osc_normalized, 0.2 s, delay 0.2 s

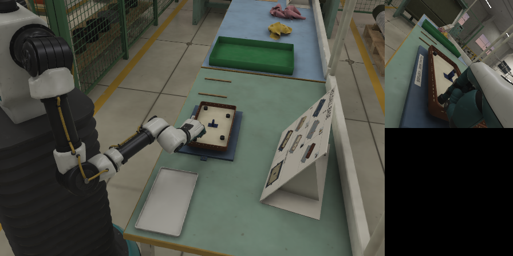R 466 -238 852, 48 13 -86, 79 37 50, 0, tips 21 44 80, 16 54 126, 6 43 75, -10 40 66, -22 38 60. Base. Camera -281 -1039 1687, 55 60 -58, 75 -66 3

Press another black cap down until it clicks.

[0.126, -0.075, 0.086, 0.000, 0.003, -0.019, 1.00, 0.000, 0.000, 0.000, 0.001, -0.006, -0.008, 0.000, 0.000, 0.000, 0.000, 0.000, 0.000, 0.000, 0.000, 0.000, 0.000, 0.000, 0.000]
